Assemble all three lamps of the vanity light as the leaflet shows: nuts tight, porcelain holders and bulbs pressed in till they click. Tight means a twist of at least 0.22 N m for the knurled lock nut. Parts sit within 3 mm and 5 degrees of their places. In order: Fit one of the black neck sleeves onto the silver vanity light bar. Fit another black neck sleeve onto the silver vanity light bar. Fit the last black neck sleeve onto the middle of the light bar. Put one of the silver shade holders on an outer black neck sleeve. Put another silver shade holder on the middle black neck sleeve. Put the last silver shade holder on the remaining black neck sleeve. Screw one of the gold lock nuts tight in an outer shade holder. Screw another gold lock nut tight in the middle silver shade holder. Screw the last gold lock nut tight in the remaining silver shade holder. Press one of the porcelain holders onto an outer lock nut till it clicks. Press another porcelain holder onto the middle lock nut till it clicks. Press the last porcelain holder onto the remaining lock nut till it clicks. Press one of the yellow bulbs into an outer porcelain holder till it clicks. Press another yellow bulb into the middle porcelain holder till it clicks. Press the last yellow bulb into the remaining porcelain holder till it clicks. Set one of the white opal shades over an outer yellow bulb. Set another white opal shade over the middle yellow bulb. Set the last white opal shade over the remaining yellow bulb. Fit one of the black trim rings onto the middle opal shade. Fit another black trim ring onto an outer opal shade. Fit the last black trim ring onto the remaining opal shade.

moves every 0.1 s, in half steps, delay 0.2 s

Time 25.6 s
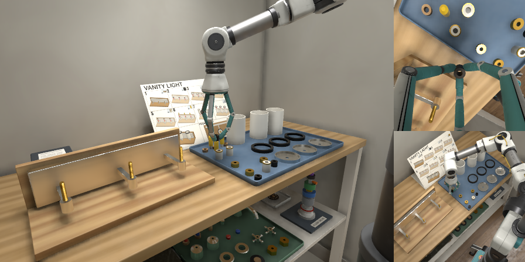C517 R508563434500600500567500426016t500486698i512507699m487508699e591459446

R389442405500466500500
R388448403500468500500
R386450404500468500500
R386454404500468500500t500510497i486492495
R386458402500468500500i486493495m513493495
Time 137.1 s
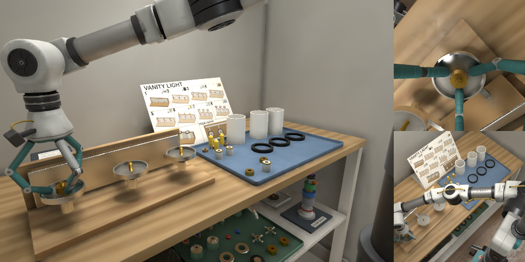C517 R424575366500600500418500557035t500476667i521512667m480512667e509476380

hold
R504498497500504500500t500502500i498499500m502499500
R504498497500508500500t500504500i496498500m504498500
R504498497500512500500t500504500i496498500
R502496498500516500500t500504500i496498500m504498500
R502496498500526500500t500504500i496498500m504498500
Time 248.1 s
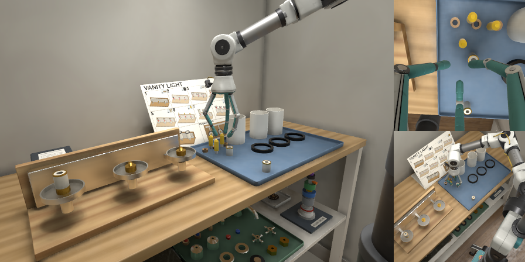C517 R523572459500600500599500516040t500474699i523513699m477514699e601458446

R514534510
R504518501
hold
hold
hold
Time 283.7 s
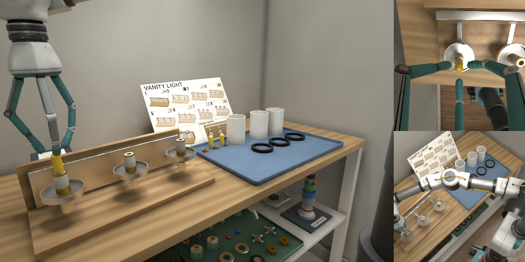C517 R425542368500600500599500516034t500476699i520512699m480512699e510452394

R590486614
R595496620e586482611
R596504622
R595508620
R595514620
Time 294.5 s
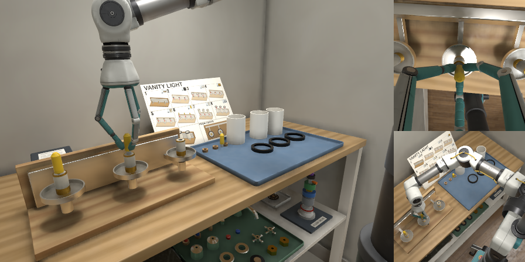C517 R455554390500600500598500519013t500487699i511506699m489507699e533454423

Rm512492495
hold
hold
R500500498
hold
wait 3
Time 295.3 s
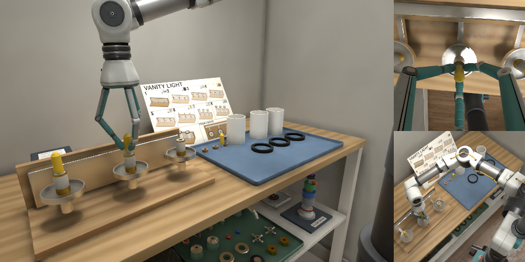C517 R455554390500600500598500519013t500487699i511506699m489506699e533454423

Rt500517493i477486489m522487490
R501502496t500528487i465479480m534480481
R501508496t500530486i462477478m537478479
R501514496t500529487i462476477
R500518498t500528488m537477479
R500520498i462476477
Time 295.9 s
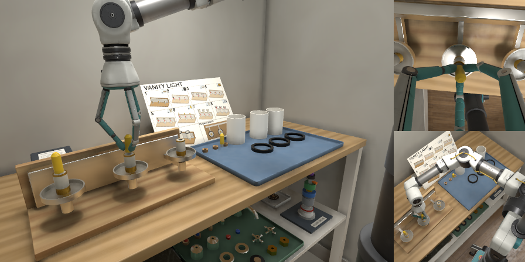C517 R455555390500600500598500519011t500489697i510507699m490507698e533455423

R500524498e491510493
R502528498
R500528498500500498500i462477479m537478479
R502524498
R502516500
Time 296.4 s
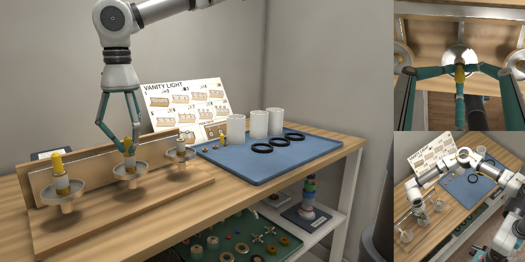C517 R454556390499600500598501519011t500489697i510507698m490506698e532455422

R502506498
R502496498
R502488498
R502488498
hold
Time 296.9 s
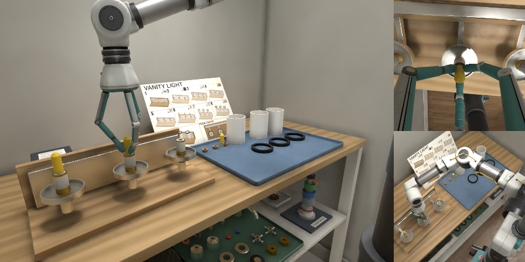C517 R454556390500600500598500519011t500488698i510507698m490506698e532454422

hold
Rt500522491i471482485m529483486
R502492498t500508497i490494496m510494496
R502494498t500499500i501500500m499500500
R502496498t500499500i501501500m499501500
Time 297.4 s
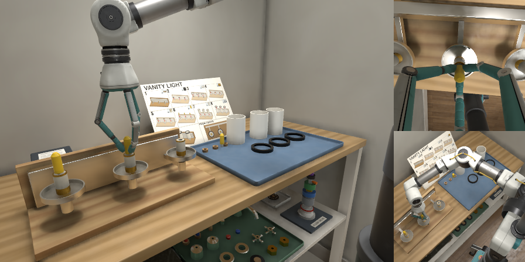C517 R454555390500600500598500519012t500488698i510507699m490506699e532454422

R502496498t500499500i501501500m499501500
R502492498t500499500i501501500m499501500
R502476498t500495500i506503500m495503500
R501454496t500490500i507504500m493504500
R501436496t500492501i507503500
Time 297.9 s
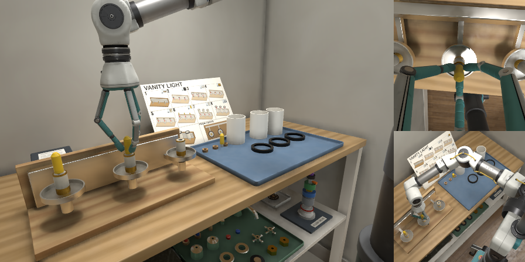C517 R455554390500600500598500519019t500484698i514509699m486508699e533453423

R504428499500498500500t500496501m496502500
R513436516502496500500
R529448540500494500500
R550468569500494498500
R567484594500492500500
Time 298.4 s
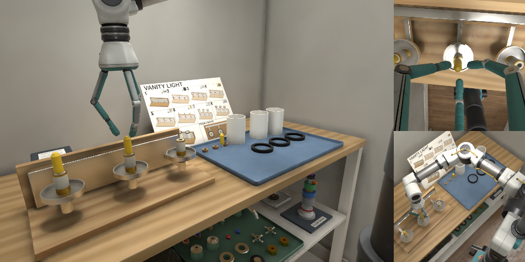C517 R456543392500600500598500521035t500476699i520512699m480512699e536447425

R582500610500492500500
R587510617500492500500
R589516621500494498500
R588520621500494498500e599506546
R588524621502494498500
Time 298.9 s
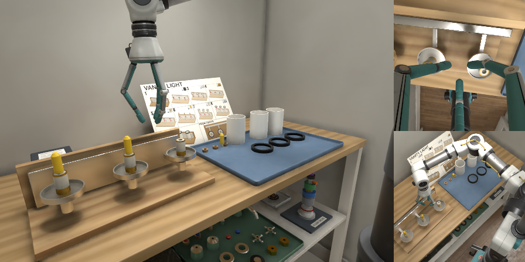C517 R470542413500600500597501526035t500476699i520512699m480512699e554446437

R587528619502494500500
R587530619502494500500
R587532619500494500500
R587532619500494500500
R587534619500494500500
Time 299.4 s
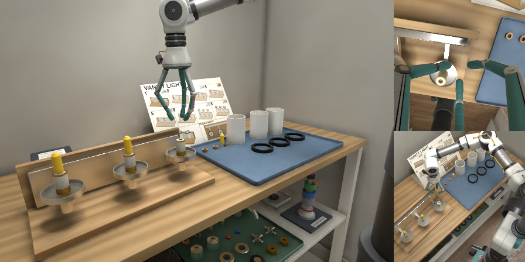C517 R487548436500600500596500530035t500476699i520512699m480512699e572448443

R587538619502494500500
R587540619502494500500e564520509
R585542617502494500500
R585546615502494500500
R584550614500492500500
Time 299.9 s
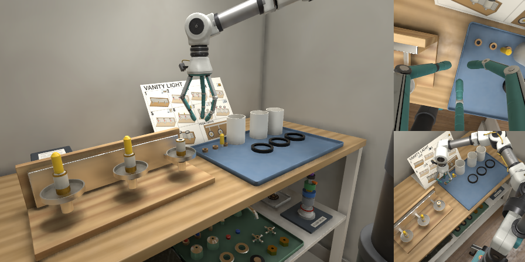C517 R504555460500600500594500533035t500476699i520512699m480512699e587452446

R582552610500492500500
R573556597500492500500
R560556579502494500500
R541554552502494500500
R523548529
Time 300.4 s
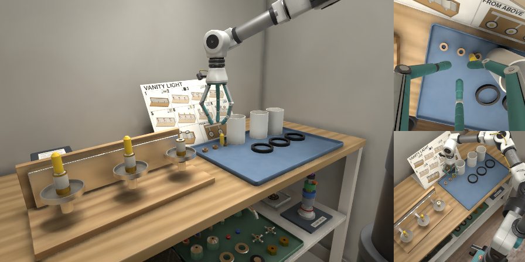C517 R519566480500600499592500538035t500476699i520512699m480512699e593458446

R510532510
hold
hold
hold
hold
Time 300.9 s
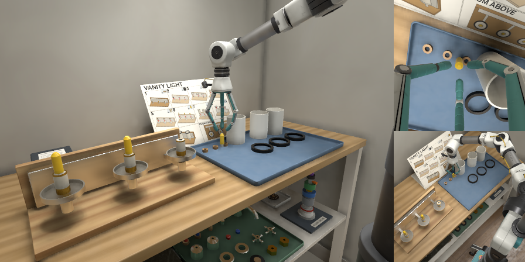C517 R522573485500600500592500540035t500476699i520512699m480512699e593462445

R499514496
R499530496
R499552496
R500562498
R499560496
R502550498
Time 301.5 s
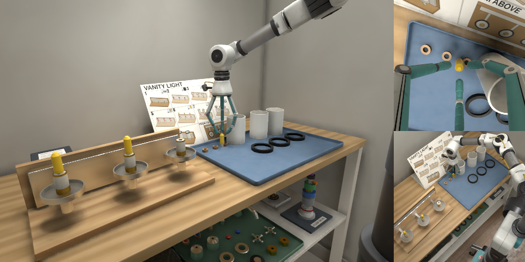C517 R521578485500600500592500540035t500476699i520512699m480512699e591466445

R501530496
R499514496
hold
hold
hold
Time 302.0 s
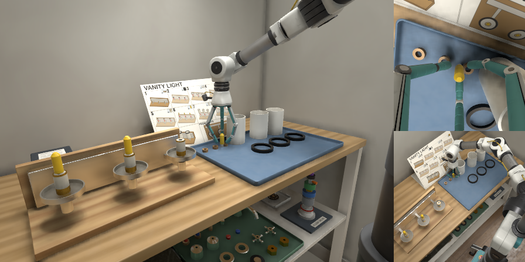C517 R521586484500600500592500540035t500476699i520512699m480512699e589470444

Rt500502500i498499500m502499500
Rt500504500i496498500m503498500
Rt500504500m503498500
Rt500504500i497498500m503498500
Rt500504500i497498500m503498500
Rt500504500i497498500m503498500
Rt500504500i497498500m503498500
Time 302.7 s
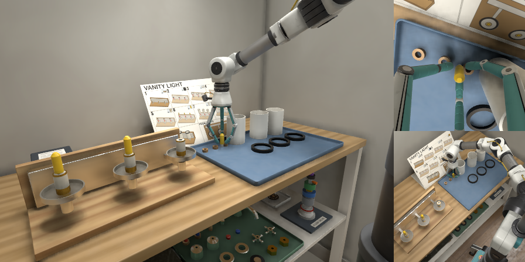C517 R521586484500600500592500540025t500481699i516509699m483510699e589470444

Rt500504500i497498500m503498500
Rt500504500i497498500m503498500
Rt500504500i497498500m503498500
Rt500501500i499499500m502499500
Rt500505498i493496497m507496497
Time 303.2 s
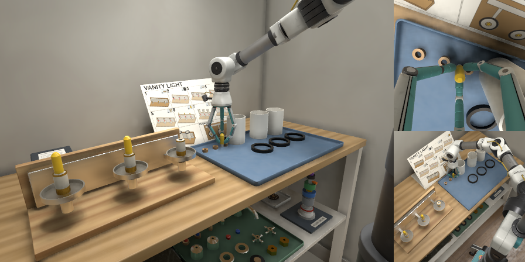C517 R521586484500600500592500540016t500487699i513507699m487508699e589470444

Rt500509496i488493495m512493495
Rt500510496i486492494m514492494
R501494496i487493495
R499478496
R499454492502502502500
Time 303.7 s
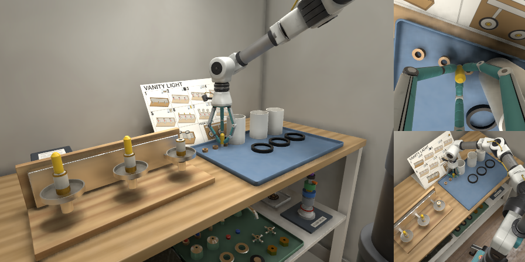C517 R521586484500600500592500540013t500488699i511507699m488507699e589470444

R490422479502504502500e520454511
R483398462500506500500
R472386440500508500500
R462386421500510498500
R453396404500510498500
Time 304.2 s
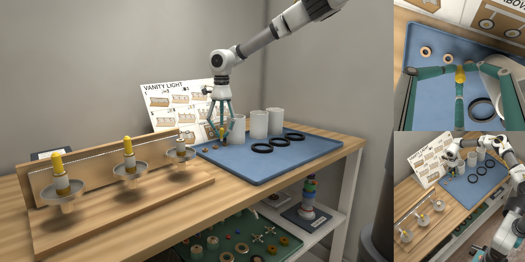C517 R520575482499600501593500538013t500488699i511507699m488507699e593461446

R447404393500510498500
R442416384498510500500
R439426379498510500500e474464500
R438436375498510500500e464464500
R437444371500510498500e451470498
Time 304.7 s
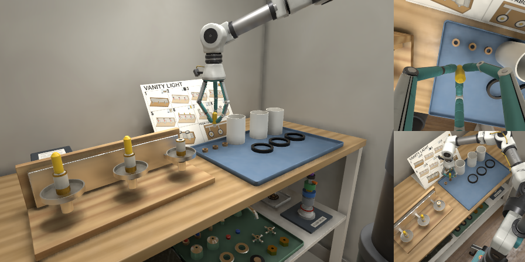C517 R510557463500600501595500531013t500488699i511507699m488507699e592452446

R435450369500510498500e446476495
R435458367500510498500e438482492
R433466365498512500500e431486489
R433474365498512500500e427486486
R436484373498512500500e422490483
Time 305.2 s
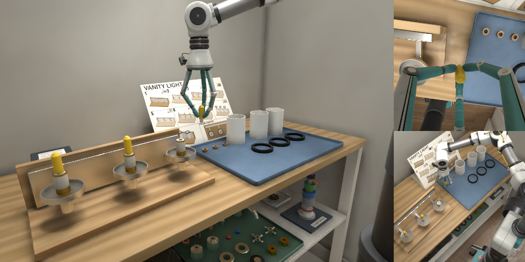C517 R498547439500600501597500525013t500488699i511507699m488507699e581446445

R442492384500512500500e424496481
R454504406500510500500e436506482
R468518428500510500500
R480530457
R492534477
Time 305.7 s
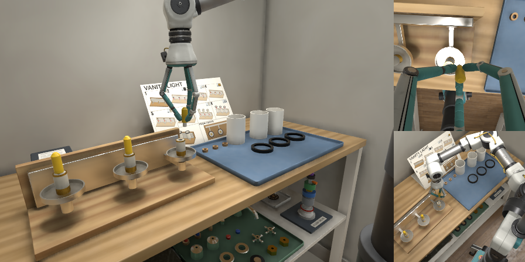C517 R486545417500600500598500517013t500488699i511507699m488507699e566445442

R499528492
R501516496
hold
R499500496
hold
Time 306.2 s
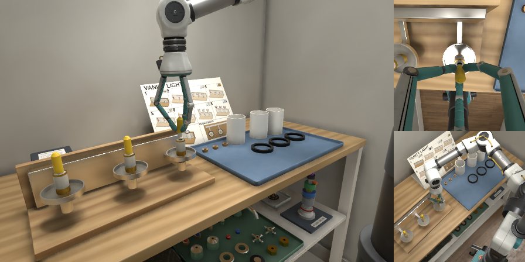C517 R485550414500600500599500515013t500488699i511507699m488507699e564448441

hold
R500500498
R500504498
R500512498i487493495m514494495
R500518498
R502516498
hold
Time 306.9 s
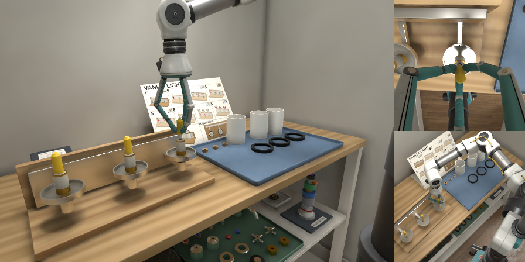C517 R485552414500600500599500515013t500489698i511507699m488507699e564449441

hold
hold
hold
R497500496t500516494i477487489m523487489
R497502496t500526489i464480481m535480481
R497508496t500528487i461479478m538478478
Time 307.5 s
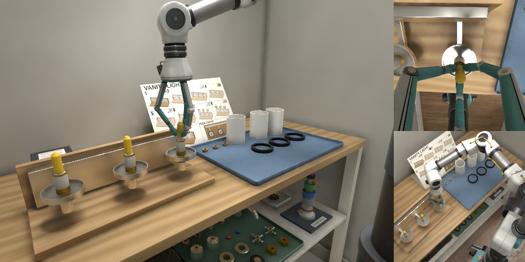C517 R485554414500600500599500515012t500489698i511507699m489507699e563450441

R500512498m538478478
R500518498m539478478
R500520498i462478478
R500524498t500526489
R502528498
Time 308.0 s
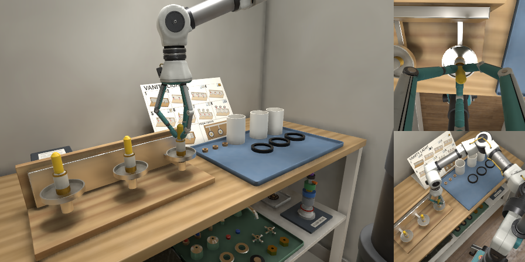C517 R484555414500600500599500515011t500490697i511507698m489507698e563451441

R502528498t500528487i463478479m537478479
R502526498
R502514498
R502504498
R502494498
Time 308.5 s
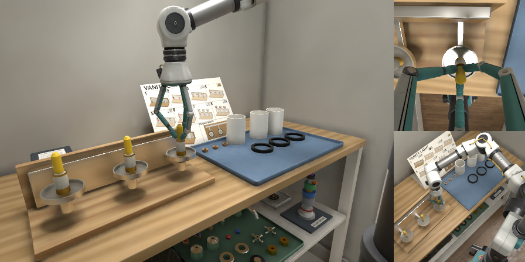C517 R484556414500600500599500515011t500491697i511507698m489507697e562452440

R502488498
R502486498
hold
hold
hold
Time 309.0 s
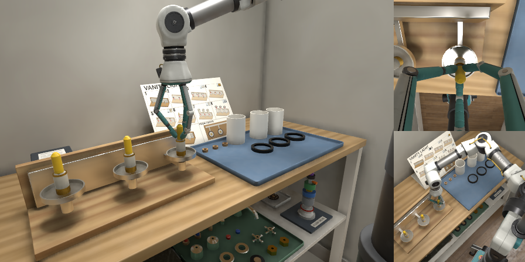C517 R484555414501600500599499515011t500490697i511506698m489507698e563451440

R502490498t500515495i481489492m520489492
R502492498t500501500i500500501m501500500
Rt500499500i501500500m499500500
R500496498t500499499i501501499m499501499
Rt500499499i501501499m499501499
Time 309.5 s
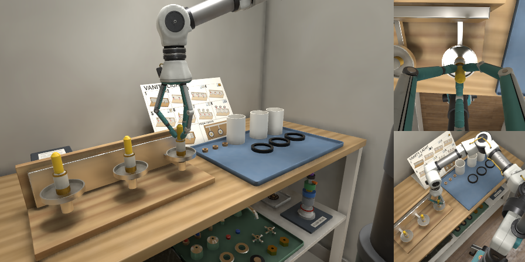C517 R484555414500600500599500515015t500488698i512507699m487508699e563451441

R499494496t500498499i502501499m499501499
R501478496t500489501i508504501m493504500
R501456496t500483502i513507501m487507501
R501438496t500480502i517510501m483509501
R502426500t500481501i517510501m483509501
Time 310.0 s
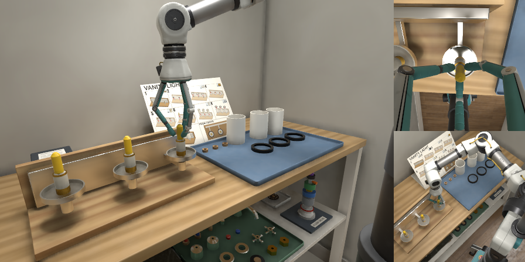C517 R484552414500600500599500515033t500477698i519511699m479512698e564450441

R512432512500502500500t500481501i517510501m484509501
R524440532t500482500i516509500m485509500e540468511
R543456564t500488500i511506500m490506500
R558468590500502500500
R571482608
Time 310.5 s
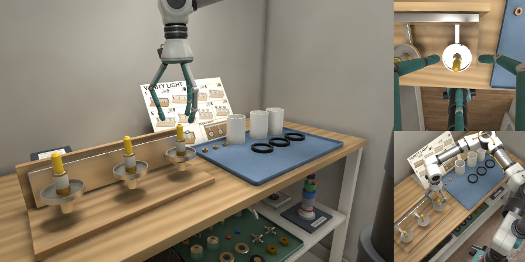C517 R487541418500600500599500514091t500448699i545526699m455526699e569443442

R577492617500502500500
R577498621
R577502621
R579508620502502500500e582508506
R579510620e574510504
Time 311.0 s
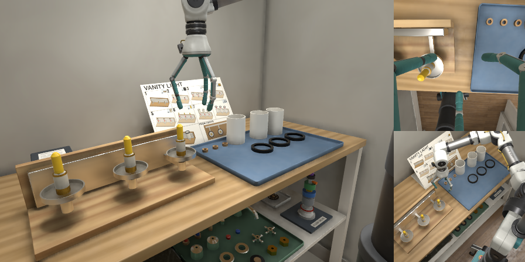C517 R501539440499600500599501513094t500447699i546527700m454526699e588444446

R579514620e565506501
R577516621502502500500e559514500
R577520619e555518499
R577522619500502500500e546520498
R579526618500502500500
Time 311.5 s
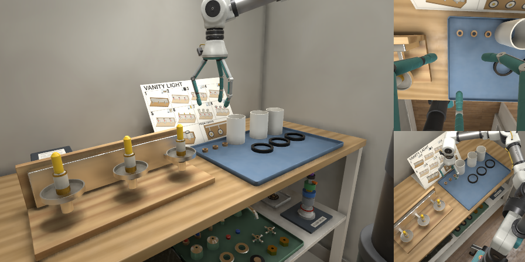C517 R516542464500600500599500512094t500447699i546527700m454526699e601445446

R579530616
R576534615502502500500
R571538610502504500500
R563544597
R552548578
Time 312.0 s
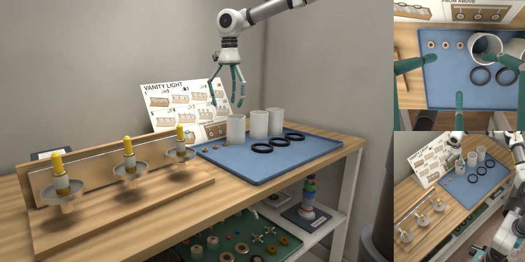C517 R531548487500600499599500511094t500447699i546527700m454527699e606450446

R535548551
R520542525
R508528509
R502514502
hold
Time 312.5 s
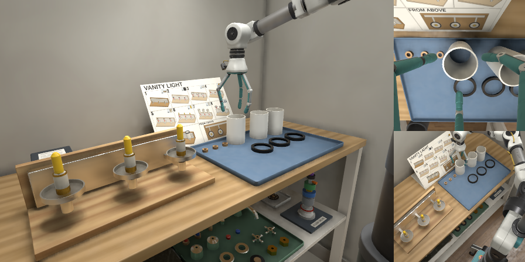C517 R538557498500600500600500510094t500447699i546527700m454527699e605455446

hold
hold
hold
R501512494
R501528494
R501548494
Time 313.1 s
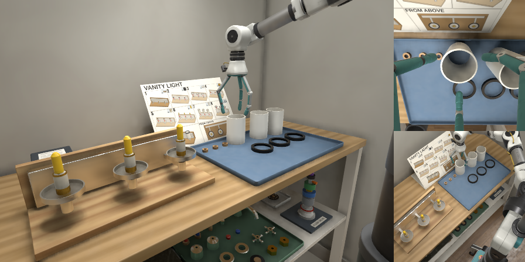C517 R538559498500600500600500510094t500447699i546527700m454527699e605455446

R499558496
R499556496
R499546496
hold
R501512496
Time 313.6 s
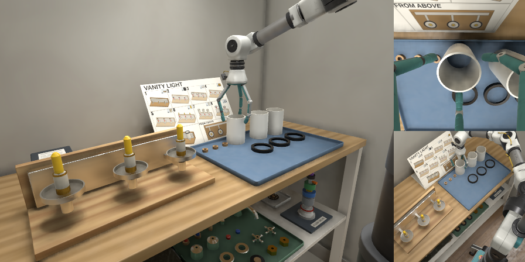C517 R538569498500600500600500510094t500447699i546527700m454527699e602460446

hold
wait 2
Rt500503500i498499500m503499500
Rt500505500i496498500m504498500
Rt500505500m504498500
Rt500505500i496498500m504497500
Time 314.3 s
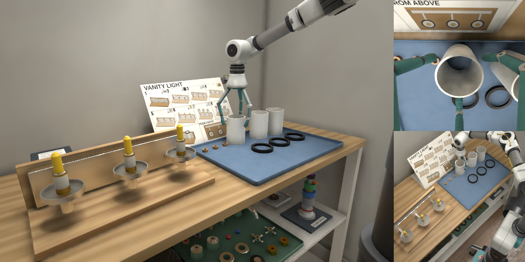C517 R538571498500600500600500510092t500448699i546526700m455526699e602461445

Rt500505500i496497500m504497500
Rt500505500i496497500m504497500
Rt500505500i496497500m504498500
Rt500501500i495498500m504498500
Ri499500500m501500500
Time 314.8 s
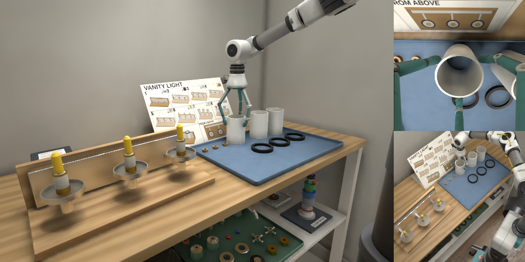C517 R538571498500600500600500510077t500456700i540523700m461522700e602461445

Rt500505499i493496499m507496499
Rt500512498i487492498m513492498
Rt500516497i481489496m519489496
R499494496
R499476496
R497452492i482489497
R487418484e511462504
R477392469e515448504
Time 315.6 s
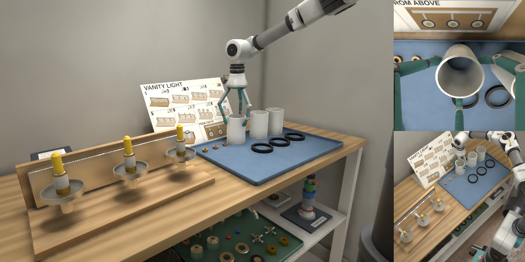C517 R538569498500600500600500510073t500458699i538522699m463521699e602460445

R459380448e507442505
R446380432500498498500
R433390416
R423398408
R418410400
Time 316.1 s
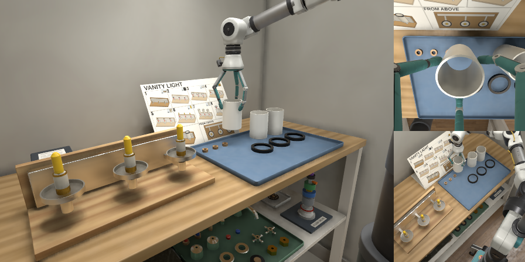C517 R530548489500600501599500510073t500458699i538522699m463521699e605449446

R413418395
R411426391
R408432390498498500500e445470499
R406438388e439472498
R406442386e430470496
